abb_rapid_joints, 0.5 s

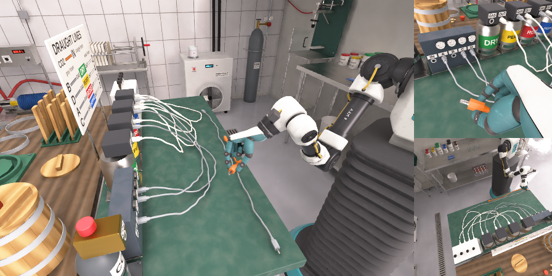R joints 29 3 111 -19 -95 68, 552 -304 1016, 49 22 -85, 40 -92 0, 5, tips 16 32 124, 16 60 125, 7 45 62, -10 43 55, -23 42 50. Torso joints 344. Base. Camera 901 35 1444, -49 -67 -56, -80 60 -1
MoveAbsJ [28.9,3.4,111.5,-19.2,-95.3,67.6], vmax, fine, tool0;
g_MoveTo 5.4;
Set_thumb [15.8,32.0,123.9];
Set_index [16.5,59.8,125.1];
Set_middle [6.6,44.9,62.2];
Set_ring [-10.3,43.4,55.2];
Set_little [-22.6,41.7,50.3];
Set_torso [344.0];
Set_base [0.0,0.0,0.0];

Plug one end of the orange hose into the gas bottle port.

MoveAbsJ [29.3,2.8,110.9,-20.3,-95.5,67.3], vmax, fine, tool0;
g_MoveTo 0.0;
Set_thumb [17.7,46.3,119.6];
Set_index [18.4,45.8,120.1];
Set_middle [6.6,45.0,62.1];
Set_ring [-10.7,42.9,55.6];
Set_little [-22.2,41.6,50.3];
Set_base [45.3,18.4,0.0];
